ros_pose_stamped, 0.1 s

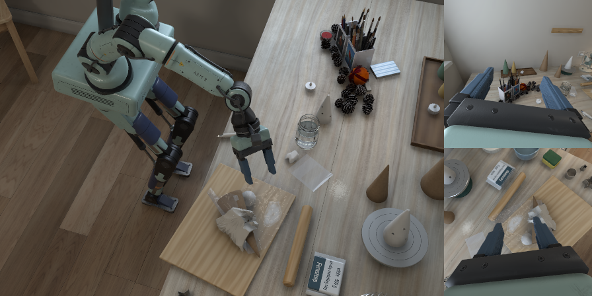R 512 -418 195, 40 -41 -82, -71 -70 0, 60. L 341 302 386, 97 -21 -8, -22 -96 -16, 94. Camera 676 -1213 1435, -19 55 -81, 95 30 -2
right_pose: {position: {x: 0.5122, y: -0.4183, z: 0.1947}, orientation: {x: 0.880, y: -0.369, z: 0.276, w: 0.117}}
right_gripper: {position: 0.0598}
left_pose: {position: {x: 0.3406, y: 0.3024, z: 0.3856}, orientation: {x: 0.722, y: -0.137, z: 0.678, w: 0.018}}
left_gripper: {position: 0.0940}

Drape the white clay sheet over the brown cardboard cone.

finished: true
